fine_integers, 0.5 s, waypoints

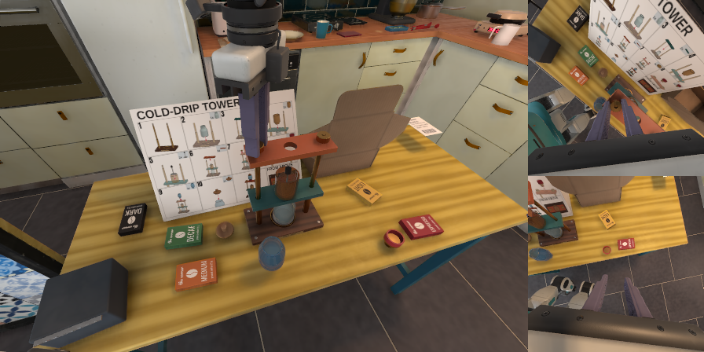R 344 -339 294, 21 2 -98, 7 -100 0, 39. L 458 68 281, 0 -1 -100, 97 -26 0, 25. Base. Head 8 46. Camera 150 11 521, 69 10 -72, 14 -99 0
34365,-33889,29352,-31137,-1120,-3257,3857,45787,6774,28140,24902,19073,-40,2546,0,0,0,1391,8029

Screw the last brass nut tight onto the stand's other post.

34327,-33922,29353,-31133,-1119,-3256,3857,45887,6701,28136,31135,3152,101,1958,3,-4,-2,1374,8028
